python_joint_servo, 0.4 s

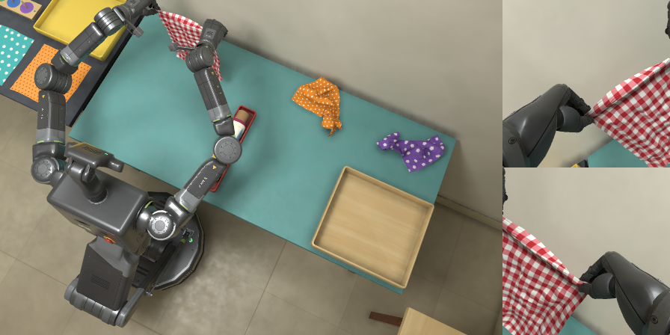R joints 112 19 -73 64 53 -60 42, 746 -70 333, 46 12 -88, 87 13 48, 0, tips 15 38 126, 22 50 126, 4 48 126, -13 47 122, -28 49 109. L joints 108 29 -67 68 57 -59 32, 746 166 334, 47 -12 -88, -87 13 -48, 0, tips 15 -41 125, 22 -51 126, 4 -47 125, -12 -47 121, -28 -49 109. Torso joints 186. Base. Camera -3 -558 1626, 26 11 -96, 42 -91 1
right.servo_j([1.951, 0.331, -1.279, 1.118, 0.931, -1.046, 0.729])
right.gripper.move(0.000)
right.move_thumb(0.015, 0.038, 0.126)
right.move_index(0.022, 0.050, 0.126)
right.move_middle(0.004, 0.048, 0.126)
right.move_ring(-0.013, 0.047, 0.122)
right.move_little(-0.028, 0.049, 0.109)
left.servo_j([1.890, 0.515, -1.166, 1.179, 0.995, -1.036, 0.550])
left.gripper.move(0.000)
left.move_thumb(0.015, -0.041, 0.125)
left.move_index(0.022, -0.051, 0.126)
left.move_middle(0.004, -0.047, 0.125)
left.move_ring(-0.012, -0.047, 0.121)
left.move_little(-0.028, -0.049, 0.109)
torso.move(0.186)
base.move(0.000, 0.000, 0.000)

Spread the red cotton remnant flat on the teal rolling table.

right.servo_j([1.908, 0.267, -1.279, 0.965, 0.884, -0.915, 0.678])
right.move_thumb(0.016, 0.056, 0.120)
right.move_index(0.020, 0.040, 0.122)
right.move_middle(0.004, 0.044, 0.124)
left.servo_j([1.848, 0.452, -1.160, 1.034, 0.959, -0.903, 0.491])
left.move_thumb(0.016, -0.053, 0.121)
left.move_index(0.021, -0.043, 0.123)
left.move_middle(0.005, -0.044, 0.124)
left.move_ring(-0.012, -0.046, 0.121)
